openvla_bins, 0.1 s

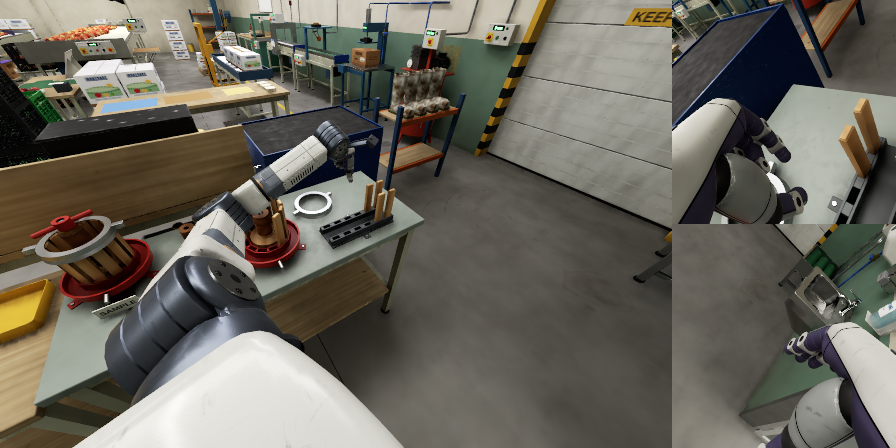R 612 156 -22, 0 74 68, 76 -44 48, 96, tips 15 -12 123, 21 106 124, 4 106 125, -13 107 122, -28 104 102. L 51 -169 804, 18 64 75, -13 77 -63, 15, tips 16 -26 124, 15 -68 125, 7 -43 74, -10 -40 66, -21 -39 59. Head 50 43. Camera 648, 0 -74 -68

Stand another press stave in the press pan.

128 128 128 128 128 128 255 128 128 128 128 128 128 128 128 128 128 128 128 128 128 128 135 126 133 125 119 117 39 128 128 128 128 128 128 128 128 128 128 128 128 128 128 128 128 128
